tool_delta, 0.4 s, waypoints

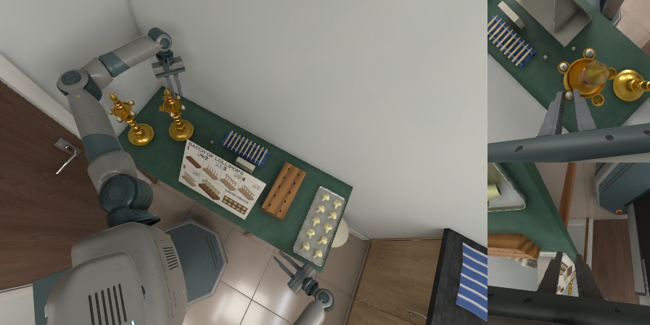R 268 1143 -60, -56 57 60, -73 0 -68, 26. L -241 932 680, 10 97 -24, -92 0 -39, 20. Base. Camera 1227, 8 94 34, 100 -9 0

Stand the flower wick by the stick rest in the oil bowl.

R500500500500500500500 L500500478500500500500 B500500500
